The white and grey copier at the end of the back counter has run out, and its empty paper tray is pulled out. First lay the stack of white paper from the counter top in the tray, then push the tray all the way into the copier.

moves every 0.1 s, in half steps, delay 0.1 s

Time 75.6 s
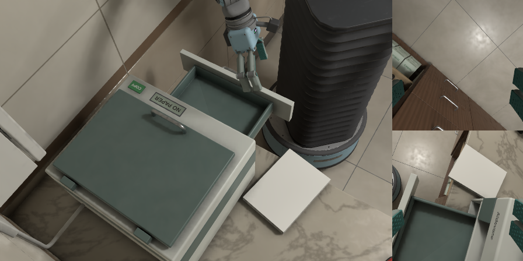C560 R522711405527590466471473408120e490660482 L680753389500600500599500517120e670714446

hold
R500496500 L500496500
R500484500e500484500 L500484500e500484500
R500470500e498470500 L500470500e500470500
R500456500e500456500 L500456500e500458500
R502448502e504450501 L500450502e500454500
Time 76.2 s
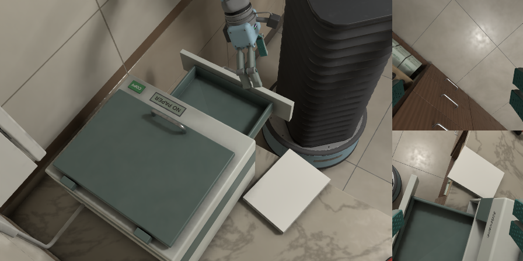C560 R522705404527590466471473408120e491654482 L680747389500600500599500517120e670708445

R502450502e504450501 L500450502e500454500
R500458500e500458500 L502456500e500458500
R500462500e500462500 L500462500e500460500
R500460500e500462500 L500462500e500460500
R500460500e498460500 L500460500e500460500
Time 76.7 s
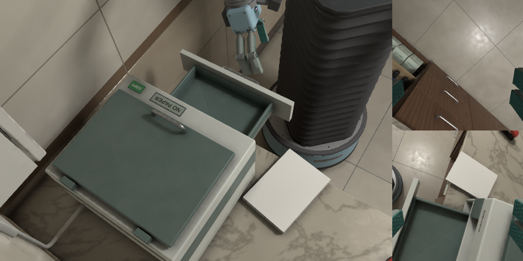C560 R522692405527590466471473408120e491642483 L680735389500600500599500517120e670697445

R500460500e498460500 L500460500e500460500
R502462500e498462500 L500462502e500462500
R500460500e500460500 L500460500e500460500
R500464500e498464500 L502464500e500462500
R500474500e492474498 L500476500e500468502
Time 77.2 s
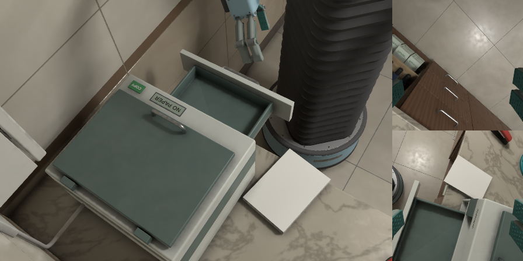C560 R522681405527590466471473408120e491631482 L680724389500600500599500517120e670686445

L500488500
hold
hold
hold
hold
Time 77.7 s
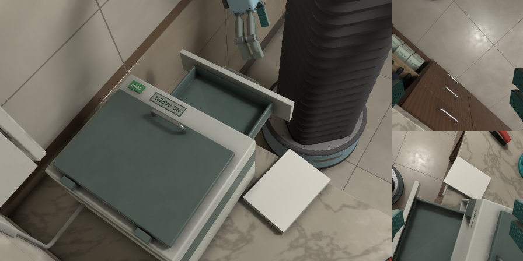C560 R522680404527590466471474408120e490629482 L680723389500600500599500517120e670684446

hold
R504498501498500498500
R513500494498502489500
R527502487496506477500
R539502479493508464500
R552498472489510451500 L500500500
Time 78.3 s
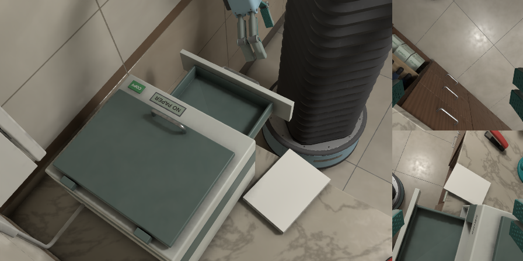C560 R527680403536586463465475409120e488634482 L680722389500600500599500517120e670684446

R562490465490514439500
R567478460490518427500
R568466456493522413500
R562452453495526403500e485636483
R549442448500528396500e498646479
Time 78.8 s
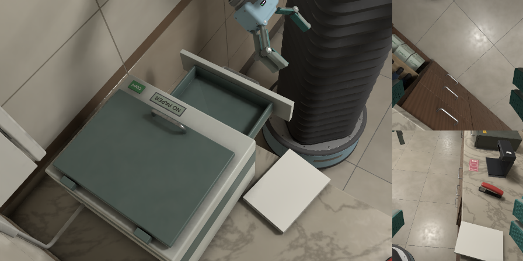C560 R544675393573545449442502419120e483658479 L680723389500600500599500517120e670684446

R531438445506526387500
R513440443511526382500
R495452442520526376500
R481470441529522371500
R477494442535516372500
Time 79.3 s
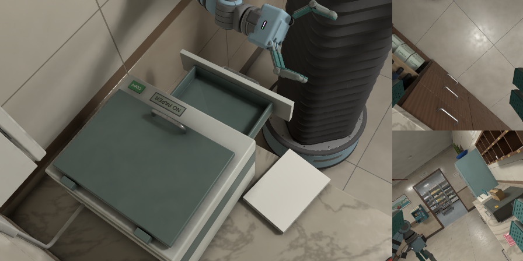C560 R548661378567473430465571439120e493696472 L680723389500600500599500517120e670684446

R481522443538510377500
R493548444545506376500
R514566452547498385500
R537578458550492392500
R554584466553482394500
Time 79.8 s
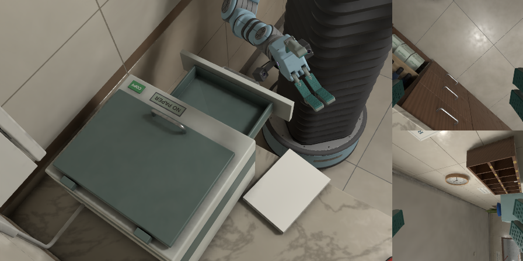C560 R547671364519458411557578476120e524723466 L680723389500600500599500517120e670684446

R567588472559468385500
R573594480563460386500
R557670489577478431500
R526758511589496493500
R508776540585498523500
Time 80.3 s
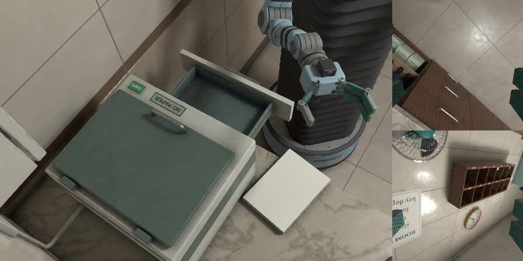C560 R563708358518505402598510518120e542731470 L680723389500600500599500517120e670684446

R505726560570496526500
R503656558551494518500
R503588539533496510500
R502536519
hold
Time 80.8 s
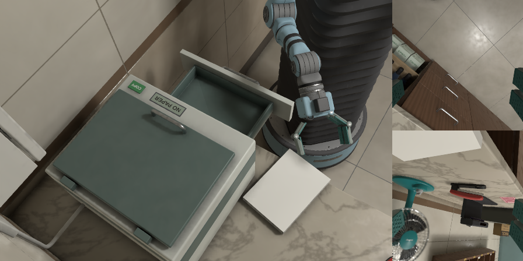C560 R564753370515552416595517527120e545734477 L680723389500600500599500517120e670684446

R500500500
hold
R498500498502500498500
R487514491507498497500
R475532483513494494500
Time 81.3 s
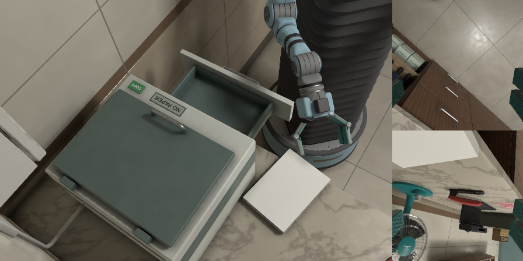C560 R563754370515554417595515528120e544733475 L680723389500600500599500517120e670684446

R464548475518492491500
R455560471522490490500
R451562470524490490500
R452558472524490490500
R458550477520492492500
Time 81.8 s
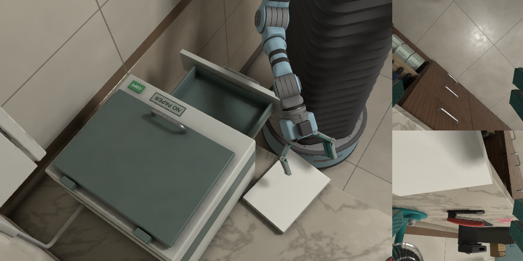C560 R553769362527567431593502538120e536724460 L680723389500600500599500517120e670684446

R465542481516496493500
R474532487513496496500
R481522492508498500500
R488518498506500501500
R496516501
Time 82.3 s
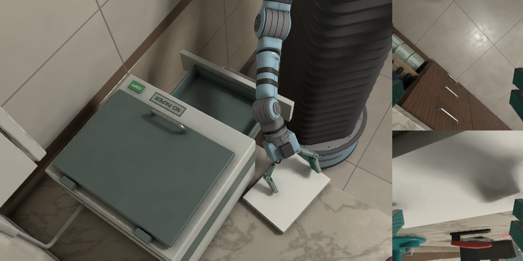C560 R546779358534573440590492542120e536714447 L680723389500600500599500517120e670684446

R501514504
R505516507
R516518503504506499500
R529520496504512499500
R545520490507518497500
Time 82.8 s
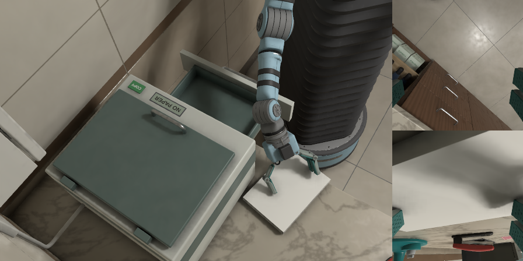C560 R546780358530573439592494538120e538715447 L680722390500600500599500517120e670684446

R553520490507524497500
R548520493507530497500
R539518499507532495500 L500504492
R530518504507536495500
R521518508507538495500
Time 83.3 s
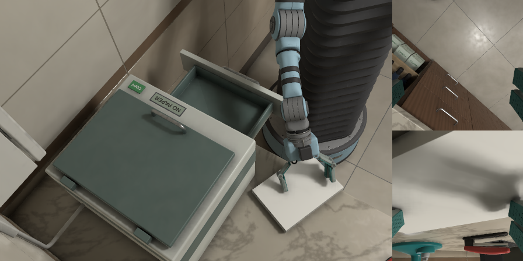C560 R556780356512576436599495512120e549720450 L680722390500600500599500517120e670684446

R512518513505536495500
R508518512505536495500
R504518513505538495500
R499518514505538495500
R497518518505536497500
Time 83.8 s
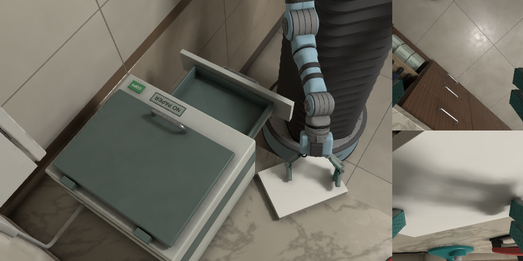C560 R558780359490578439597494476120e557721452 L680722390500600500599500517120e670684446

R495520517505536497500
R491520517505538497500 L499502496
R492520519505538497500
R490520520505538497500
R488522520504538499500
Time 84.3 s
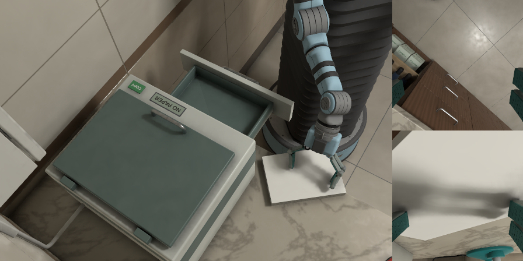C560 R557780364471580448583494444119e563719450 L680722390500600500599500517120e670684446

R486522518504532499500
R487520516502526498500
R488498510502518498500
R495474505
R498472498
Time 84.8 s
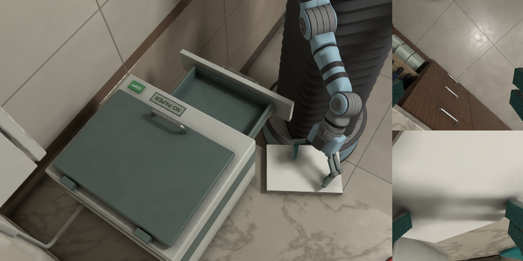C560 R555779367462582457568493427117e565718449 L680723390500600500599500517120e670684446

R500486500
hold
hold
R504488509504480511480 L500500500
R505476515511460518500
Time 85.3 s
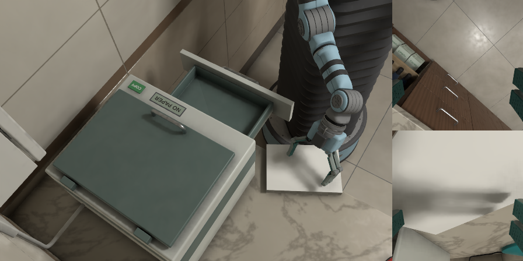C560 R555776367461581457569495428119e565719451 L680722390500600500599500517120e670684446

R506472520511450525500
R508470522513442529500
R509472526515440529500
R509476526517440530500
R509482526516440532500
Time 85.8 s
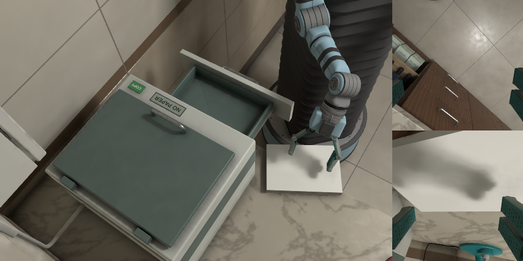C560 R558768373467579448594521473100e565728463 L680723389500600500599500517120e670683446

R507488526516442532500
R507492528518442532500 L500500500
R507494528518442532500
R505498527518442532500
R505504525518440532500
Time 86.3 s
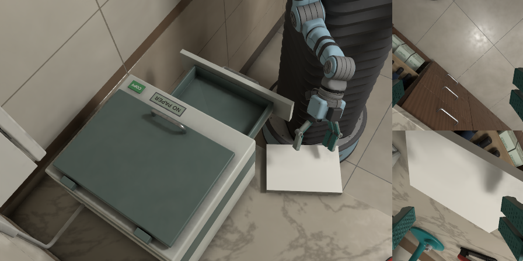C560 R560765381475579444582548530100e563732472 L680723389500600500599500517120e670683446

R506512524516442532500
R504522519516442532500
R504532513515444529500
R501542506511448525500
R501544496504456519500
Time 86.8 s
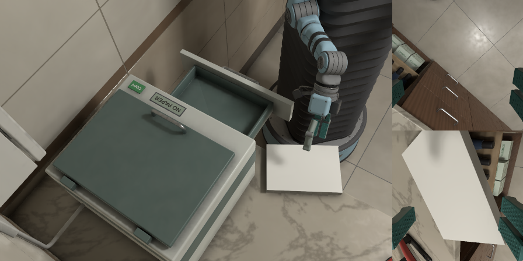C560 R561771386483581444537558572100e560734477 L680723389500600500599500517120e670684446

R500544488497464518500
R498540477485472513500
R498530469476480510500
R498522467470488506500
R498516471471494502500
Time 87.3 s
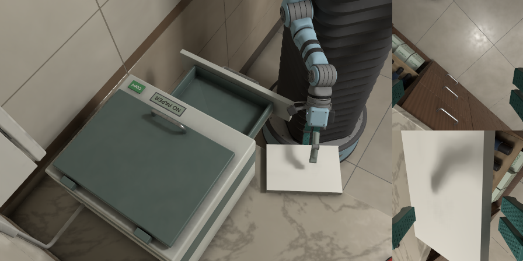C560 R560782380488572431507570571100e557734478 L680723389500600500599500517120e670684446

R499508484482496500500
hold
hold
hold
hold
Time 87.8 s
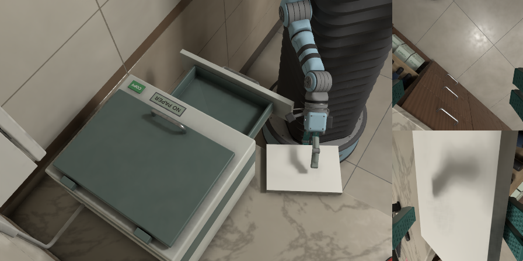C560 R560783377489564424505577564100e556734478 L680723389500600500599500517120e670684446

R500488498498500500460
R501476496500500500460
R499466494500500500460
R498458489498500500460
R498456489500500500460
R498456489500500500460
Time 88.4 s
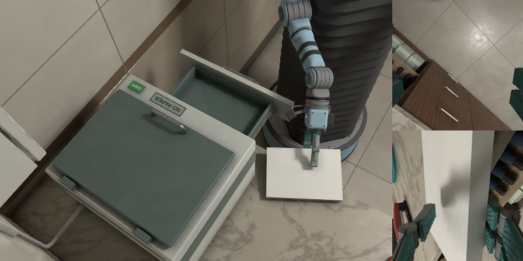C560 R560776375490564424505577563041e556734478 L680723389500600500599500517120e670684446

R500456490498500500465
R500460492
R499464496
R500472498
R500480498
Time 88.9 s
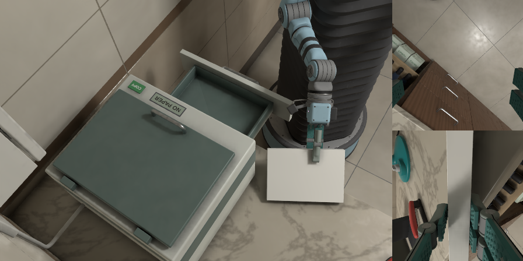C560 R560765373490563423505578563022e556734477 L680723389500600500599500517120e670684446

R500480498
R500486500
R500488502
R500492502498500502500
hold
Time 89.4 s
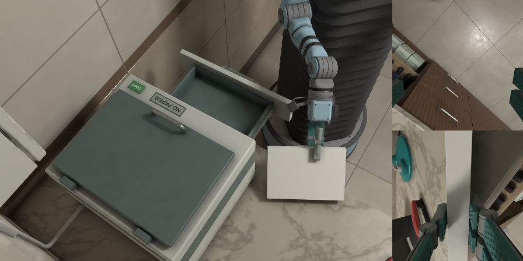C560 R560762373490564424505577564021e555734476 L680723389500600500599500517120e670684446

R501494504
R505474517500506498500
R508452532505514493500
R506434544506518491500
R502424551506520491500
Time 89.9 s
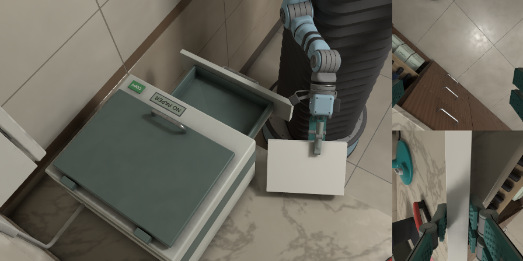C560 R561755378487567427513574566022e559734477 L680723389500600500599500517120e670683446

R489426557503522494500
R471436555498522500500
R449452553492520509500
R431468552491520515500
R421482552489520516500
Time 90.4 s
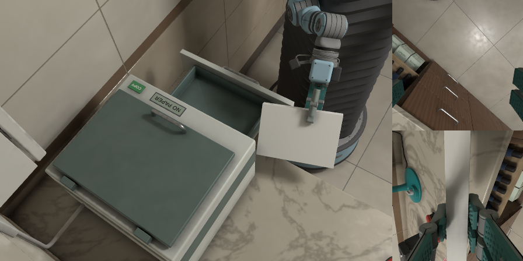C560 R553739393474567431526574562021e560735483 L680723389500600500599500517120e670683446

R417494551489518516500
R415502551490518510500
R414506552491518506500
R414510552491518506500
R416514553493516505500
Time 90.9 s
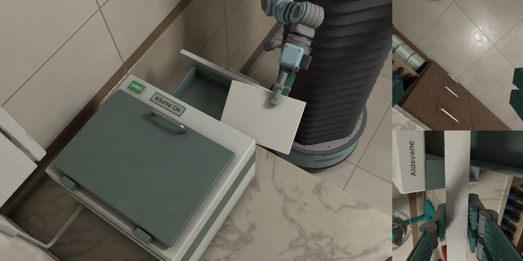C560 R530739406458559431529581551021e535735497 L680723389500600500599500517120e670683446

R418514553493512505500
R421512552495508505500
R425510549496506507500
R432510544
R447518532
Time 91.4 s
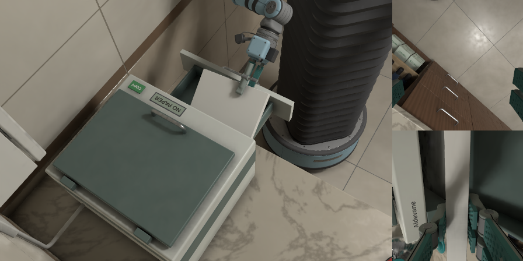C560 R509744419452554431532584544021e500713509 L679723389500600500599500517120e670683446

R460526519503502505500
R471536504504502503500
R481538492504502501500
R485530483504502499500
R484518478504500499500
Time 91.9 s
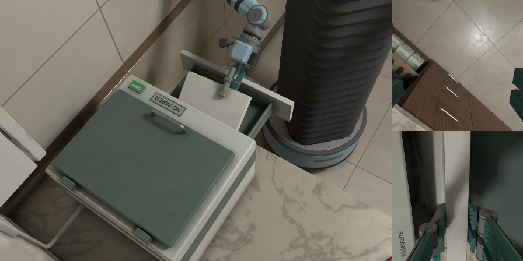C560 R500753420451556433532583546021e497709509 L680723389500600500599500517120e670684446

R481510474504500501500
R479506473502500500500
R484504477500500500500
R487502483502500500500
R493498493
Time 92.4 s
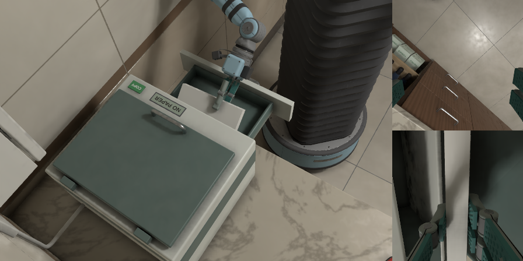C560 R494757413453559435534581549021e496709503 L680723389500600500599500517120e670684446

R498498498
hold
hold
R502514502507500495540
R503528505516502489500
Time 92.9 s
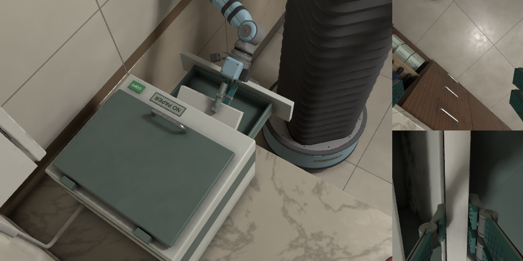C560 R494757412453560436534580550022e496710502 L680723389500600500599500517120e670684446

R503538505521502486500
R505542507526502483500
R508540510526502483500
R510534512522502484500
R513520517514500489500
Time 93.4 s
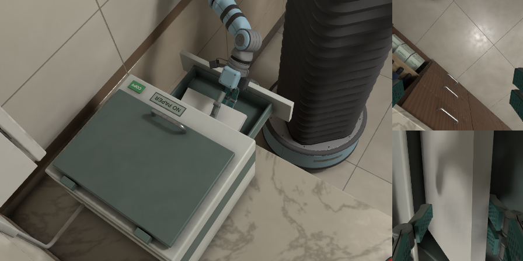C560 R495768414461578452544562565062e498712497 L680723389500600500599500517120e670684446

R516506523507500493500
R519490526502500498500
R519476526500502502500
R514462523497506506500
R509454516492510511500
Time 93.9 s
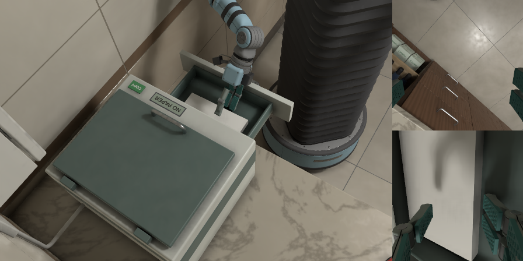C560 R499766420462581456547558567062e496709500 L680723389500600500599500517120e670684446

R506452511487514516500
R502452511484518521500
R502450513481520523500
R505452515480520520500
R505458517480518517500
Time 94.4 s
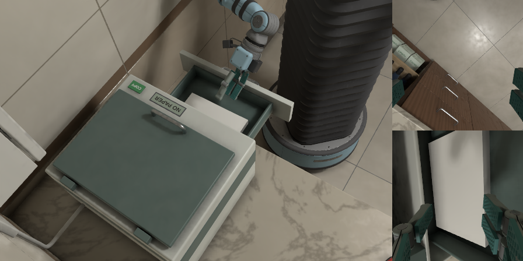C560 R501753424444568452545573551062e504717504 L680723389500600500599500517120e670684446

R503466515485516515500
R500482508490510510500
R500492502
hold
R500500500500502500500
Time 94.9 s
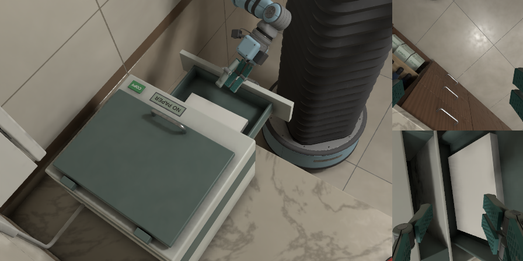C560 R502747426435558451543581540062e510722506 L680723389500600500599500517120e670684446

hold
hold
R511500527500506502460
R524502554500514502460
R532506576502522502460
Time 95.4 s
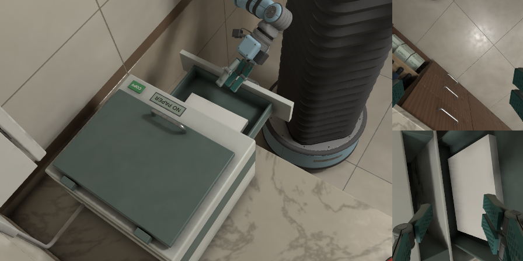C560 R503748430433558454544581538054e516725511 L680723389500600500599500517120e670684446

R536514587502526500460
R534530586502528498472
R525546578503526496500
R511560559504522493500
R497568536504518489500
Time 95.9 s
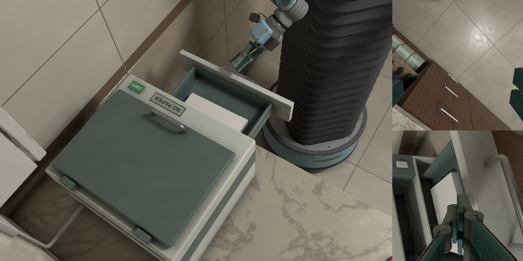C560 R511755451426560471553580528000e538729526 L680723389500600500599500517120e670684446

R484558509502512488500
R478538488502508492500
R473520472
R469506459500500498500
R461498448498498500500
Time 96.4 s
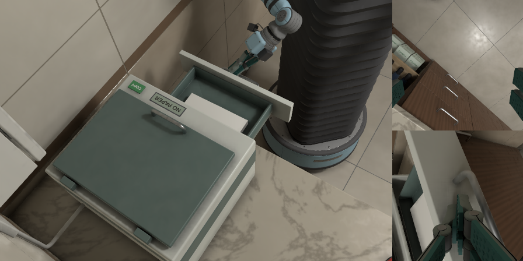C560 R506767450427565478560576525000e529729519 L680722389500600500599500517120e670684446

R457498441496496499500
R452498435496496499500
R452498434498496500500
R452498434496494501500
R453498436496494501500
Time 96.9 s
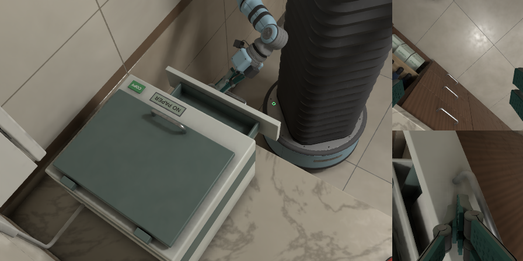C560 R493767433428564475560576525000e516726503 L680723389500600500599500517120e670684446

R455498436496494501500
R461498441
R465498448496496499500
R470498457496496499500
R478500467
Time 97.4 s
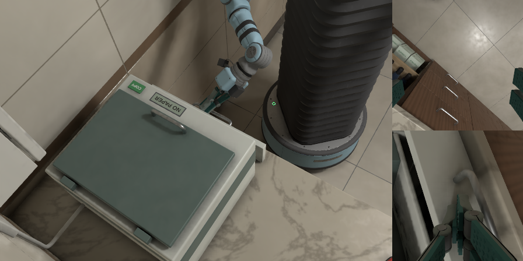C560 R482767417428563471558578524000e512723491 L680723389500600500599500517120e670684446

R485500475498496502500
R489498482
R492498486
R494500491
R495500493
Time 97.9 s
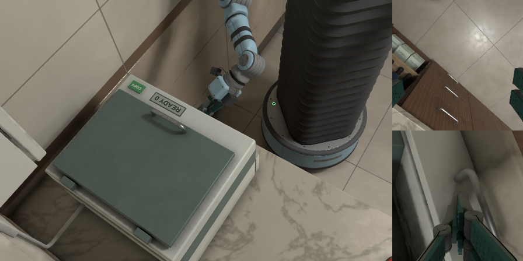C560 R478767411428562469557578525000e512723487 L680723389500600500599500517120e670684446

R497500493498498500500
R496500491
hold
R497500493
R504496501
